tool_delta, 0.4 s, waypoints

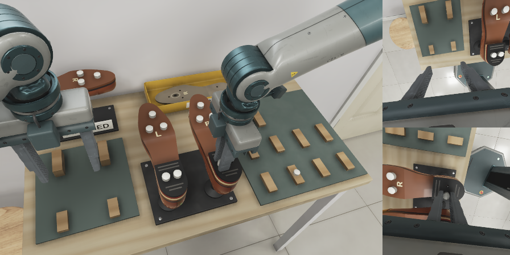R 111 551 348, 0 100 0, 31 0 -95, 17. L -184 460 263, 0 100 0, 95 0 31, 77. Base. Camera 736, 6 78 62, 100 -7 0

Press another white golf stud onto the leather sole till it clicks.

R500501496500500499513 L499500499500500499500 B500500500
